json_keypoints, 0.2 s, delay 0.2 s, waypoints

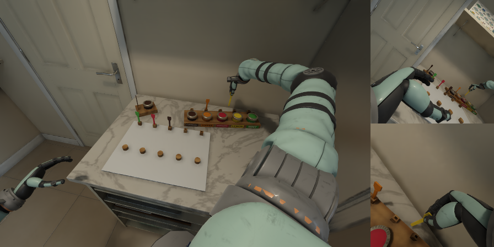R 351 -775 162, 0 1 -100, 65 -76 -1, 0, tips 14 34 104, 17 46 105, 4 44 103. L 510 0 148, -50 -86 -3, -86 50 0, 68, tips 13 1 104, 18 -80 106, 3 -80 105. Base. Head -48 41. Camera 73 -65 587, 48 -56 -68, -74 -67 3
{"right": {"points": [351.4, -776.3, 282.3, 344.4, -767.8, 162.4, 357.4, -783.0, 162.2], "thumb": [13.7, 34.4, 104.1], "index": [17.0, 45.8, 104.8], "middle": [4.4, 44.2, 102.9]}, "left": {"points": [570.7, 103.8, 152.0, 472.2, 22.3, 148.1, 548.5, -22.1, 148.1], "thumb": [12.7, 1.2, 104.3], "index": [17.9, -79.6, 105.5], "middle": [3.5, -79.9, 105.0]}, "base": [0.0, 0.0, 0.000], "head": [-0.835, 0.714]}

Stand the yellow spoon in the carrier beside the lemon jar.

{"right": {"points": [324.4, -799.4, 277.0, 317.9, -792.0, 157.0, 330.6, -807.5, 157.0], "thumb": [15.7, 47.0, 99.0], "index": [16.7, 38.2, 101.6], "middle": [4.4, 40.0, 100.5]}, "left": {"points": [570.6, 104.5, 152.4, 472.0, 23.1, 148.2, 548.7, -21.5, 148.2], "thumb": [12.4, 1.6, 104.4], "index": [18.0, -79.4, 105.5], "middle": [3.6, -80.2, 104.7]}, "base": [0.0, -0.1, 0.000], "head": [-0.825, 0.711]}
